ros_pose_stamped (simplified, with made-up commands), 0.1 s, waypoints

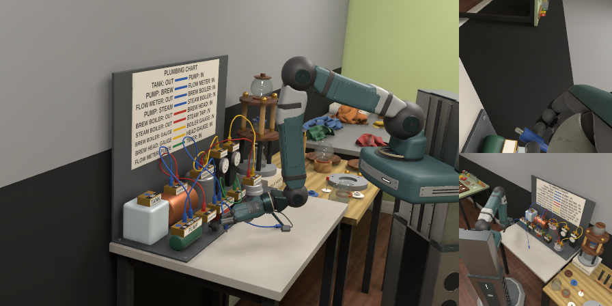R 557 -103 117, 55 -60 -58, 82 53 23, 1, tips 18 35 106, 19 56 107, 7 45 63. Base. Camera 965 1376 777, -26 -93 -27, -97 25 6
pose: {position: {x: 0.5570, y: -0.1030, z: 0.1169}, orientation: {x: 0.470, y: 0.756, z: -0.120, w: 0.440}}
gripper: {position: 0.0007}
thumb: {thumb_x: 0.0177, thumb_y: 0.0349, thumb_z: 0.1056}
index: {index_x: 0.0190, index_y: 0.0565, index_z: 0.1075}
middle: {middle_x: 0.0065, middle_y: 0.0446, middle_z: 0.0631}
base: {forward: 0.0000, left: 0.0000, turn_left: 0.000}

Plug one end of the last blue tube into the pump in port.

pose: {position: {x: 0.6241, y: -0.1621, z: 0.1369}, orientation: {x: 0.365, y: 0.702, z: -0.238, w: 0.563}}
gripper: {position: 0.0014}
thumb: {thumb_x: 0.0205, thumb_y: 0.0537, thumb_z: 0.0942}
index: {index_x: 0.0225, index_y: 0.0380, index_z: 0.0948}
middle: {middle_x: 0.0065, middle_y: 0.0447, middle_z: 0.0637}
base: {forward: -0.0001, left: 0.0000, turn_left: 0.000}
